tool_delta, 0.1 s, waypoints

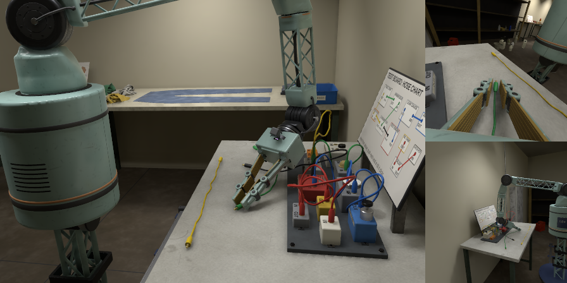R 65 486 949, -62 54 -57, -68 -1 73, 22. Base. Camera 501, -2 31 95, 100 5 0

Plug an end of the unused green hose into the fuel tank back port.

R500500500500500500478 B500500500
